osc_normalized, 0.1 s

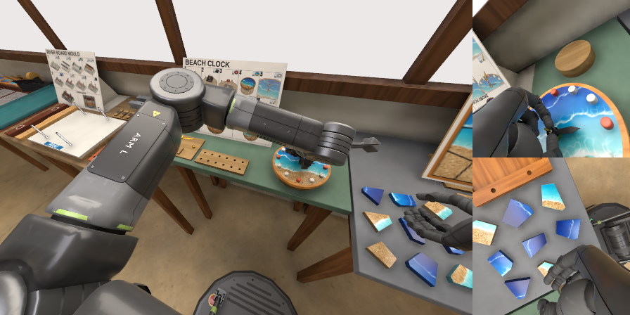R 435 -271 899, 71 34 -61, -55 -26 -79, 20, tips 15 30 125, 21 65 125, 4 65 125, -13 65 121, -27 67 109. L 537 -17 835, 4 2 -100, -94 -35 -5, 1, tips 18 -35 105, 19 -58 108, 7 -45 63, -10 -43 56, -22 -42 51. Base. Camera 157 30 1253, 59 29 -75, 37 -93 -7

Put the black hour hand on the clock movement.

[0.000, 0.000, 0.000, 0.000, 0.000, 0.000, 0.57, 0.000, 0.000, 0.000, 0.000, 0.000, 0.000, 0.000, 0.000, 0.000, 0.000, 0.000, 0.000, 0.000, 0.000, 0.000, 0.000, 0.000, 0.003, 0.000, 0.000, 0.000, 1.00, -0.006, 0.025, 0.010, -0.003, -0.028, 0.013, 0.000, 0.000, 0.000, 0.000, 0.000, 0.000, 0.000, 0.000, 0.000, 0.000, 0.000, 0.000]
